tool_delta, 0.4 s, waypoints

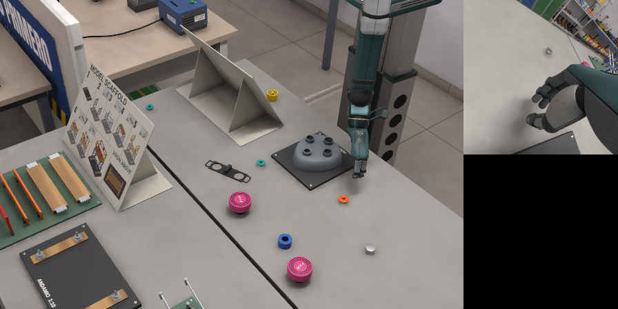R 395 1210 1315, 0 100 0, -11 0 -99, 20, tips 15 29 125, 23 64 125, 6 64 125. Base. Camera 1269, 0 66 75, 100 0 0

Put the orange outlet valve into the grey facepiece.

R485531493500500504501t500500500i500500500m500500500 B500500500
